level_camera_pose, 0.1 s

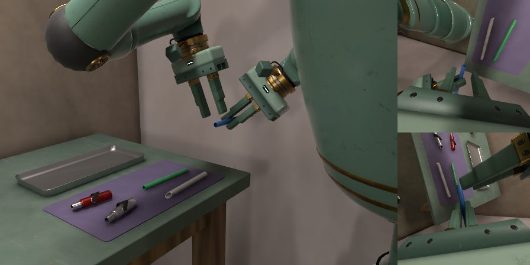R 68 206 815, -75 65 12, -53 -70 47, 9. L 30 174 788, 31 94 -12, -72 32 62, 36. Camera 1175, 0 27 96, 100 0 0
R517552454425565512447430547009 L508544447531594488428532562036

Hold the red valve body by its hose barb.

R517552454425565512447430547001 L503541445530595491419530551036
